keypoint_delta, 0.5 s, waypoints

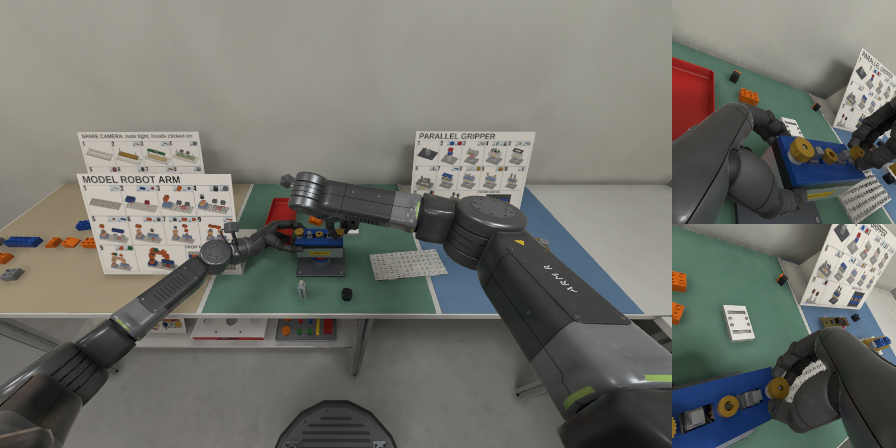R 11 483 452, 0 100 0, 70 0 72, 20, tips 13 28 125, 24 63 126, 7 62 125, -10 41 56, -22 41 51. L -102 518 453, 94 34 0, -1 0 -100, 53, tips 15 -13 124, 24 -81 126, 6 -81 125, -10 -43 56, -22 -42 51. Base. Head 0 45. Camera 1472, 0 71 71, 100 0 0

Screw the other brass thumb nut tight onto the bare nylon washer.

R501500501533500494464500506t502501500i499496500m500503500r500499509l501498509 L500500500500500515500500485t500485498i499507499m500508498r500500500l501501501 B500500500 E500500
